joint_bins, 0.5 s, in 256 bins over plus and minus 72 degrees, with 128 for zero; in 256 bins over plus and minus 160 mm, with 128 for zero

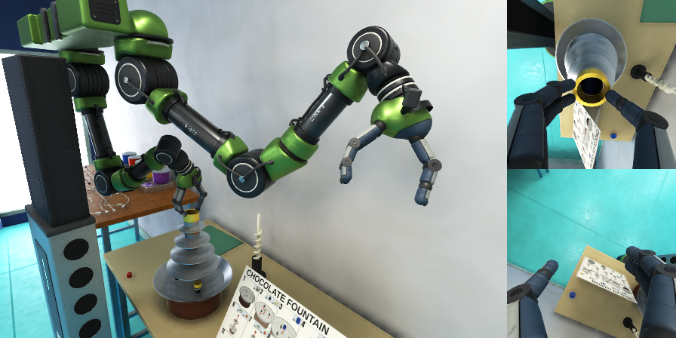R joints 75 52 93 -19 -108 147, 138 -828 668, -52 -4 -85, -38 90 19, 97, tips 0 -58 146, 12 56 147, -12 56 147. L joints -78 8 116 -40 -105 -125, 232 -179 392, 1 0 -100, 99 -11 1, 42, tips 0 28 144, 12 -31 147, -12 -30 146. Torso joints 800. Base. Camera -315 -952 810, 72 63 -28, 66 -75 2

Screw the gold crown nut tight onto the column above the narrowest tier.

128 128 127 128 129 128 196 128 128 128 128 128 128 128 128 128 138 122 139 172 149 64 94 128 130 129 128 128 128 128 128 128 128 128 128 128
